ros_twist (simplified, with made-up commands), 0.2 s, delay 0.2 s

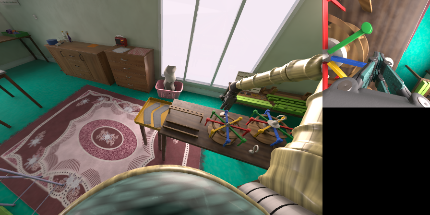R 715 -656 171, 1 -1 -100, 87 -49 2, 0. Base. Head -8 46. Camera 131 -13 871, 69 -9 -72, -14 -99 0

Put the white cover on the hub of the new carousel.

twist: {linear: {x: 0.099, y: -0.209, z: 0.002}, angular: {x: 0.04, y: -0.02, z: -1.17}}
gripper: {position: 0.040}
cmd_vel: {linear: {x: 0.000, y: 0.000}, angular: {z: 0.00}}
head: {pan: 0.00, tilt: 0.00}
